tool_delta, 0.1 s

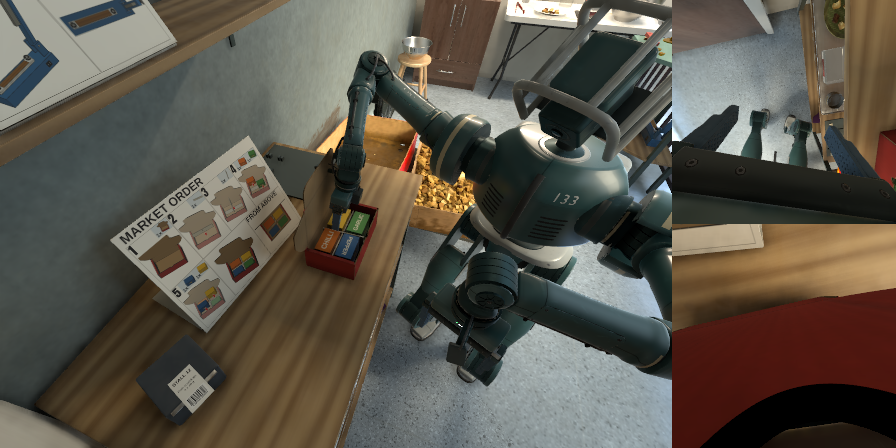R 11 679 655, -10 99 4, 35 0 94, 82. L 207 585 240, 0 100 0, -70 0 71, 110. Base. Camera 752, 0 74 67, 100 1 0

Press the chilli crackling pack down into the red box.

R501500487499500500502 L500500500 B500500500
